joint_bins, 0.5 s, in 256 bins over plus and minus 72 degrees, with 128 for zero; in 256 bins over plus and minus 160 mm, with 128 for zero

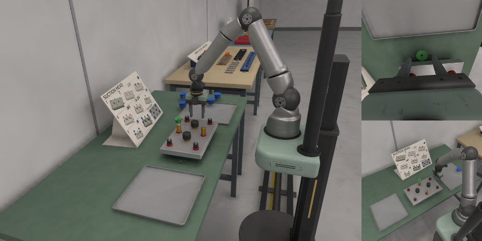R joints 24 26 19 118 -13 38 -88, 475 -67 74, 0 0 -100, -100 -1 0, 54. Torso joints 522. Base. Camera 60 1218 700, 33 -84 -44, -94 -35 -5

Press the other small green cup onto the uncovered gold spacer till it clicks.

127 129 128 128 127 126 129 126 128 128 128 128
